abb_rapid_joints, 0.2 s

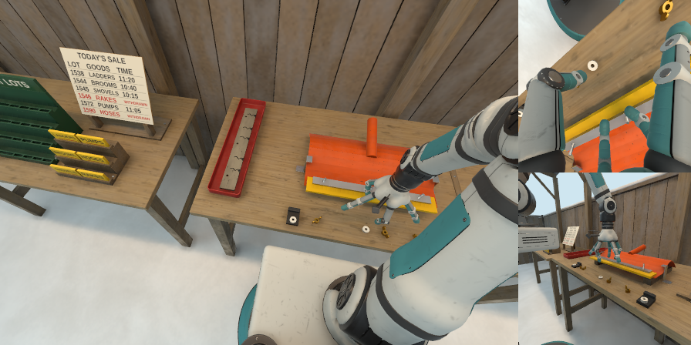R joints 20 16 135 0 29 -20, 404 -124 108, 0 0 -100, 100 0 0, 77, tips 0 -55 147, 111 -36 131, 25 34 144, -25 35 145, -113 -37 129. Torso joints 751. Base. Camera 9 200 833, 52 10 -85, 20 -98 0
MoveAbsJ [20.0,16.4,134.9,0.1,28.8,-20.0], vmax, fine, tool0;
g_MoveTo 77.4;
Set_thumb [0.0,-55.1,146.8];
Set_index [111.3,-36.1,130.7];
Set_middle [24.9,33.9,143.7];
Set_ring [-25.2,34.7,144.6];
Set_little [-112.6,-36.6,129.1];
Set_torso [750.8];
Set_base [0.0,0.0,0.0];

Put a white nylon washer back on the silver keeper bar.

MoveAbsJ [20.4,16.4,136.4,0.0,27.3,-20.4], vmax, fine, tool0;
g_MoveTo 59.1;
Set_thumb [0.0,-44.1,146.8];
Set_index [113.4,-36.8,128.5];
Set_middle [18.9,25.9,132.7];
Set_ring [-19.2,25.7,132.6];
Set_little [-112.1,-36.0,129.7];
Set_base [0.1,-0.1,0.0];
